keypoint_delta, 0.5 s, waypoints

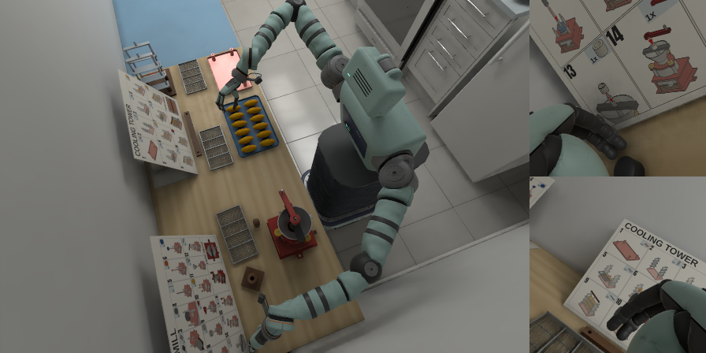R -167 867 660, -7 91 -41, -88 -25 -40, 31, tips 13 18 104, 18 61 105, 4 61 105. L -49 1032 -145, 0 100 0, 64 0 77, 42, tips 13 -12 104, 18 -66 105, 3 -67 106. Base. Camera 1047, -3 92 39, 100 3 0

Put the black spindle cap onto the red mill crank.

R500500500504501502496499498t500500500i500500500m500499500 L500500500491500491507500509t500494500i500506500m500507500 B500500500
